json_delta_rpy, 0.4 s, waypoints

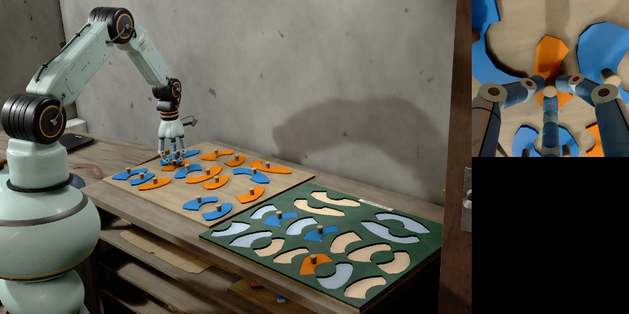R 540 172 37, 0 0 -100, -64 -77 0, 15, tips 0 -16 147, 13 8 147, -13 8 147. Base. Camera -696 -1478 817, 63 69 -36, 72 -69 -6

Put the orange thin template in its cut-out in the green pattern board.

{"arm": {"position": {"x": 0.0, "y": 0.3, "z": -0.3}, "rotation": {"roll": 0.0, "pitch": -0.1, "yaw": 0.0}, "grip": 0.00, "thumb": {"thumb_x": 0.0, "thumb_y": 8.9, "thumb_z": -4.3}, "index": {"index_x": -11.4, "index_y": -7.2, "index_z": -6.3}, "middle": {"middle_x": 12.5, "middle_y": -7.1, "middle_z": -6.3}}, "base": {"forward": -0.7, "left": -0.3, "turn_left": 0.0}}
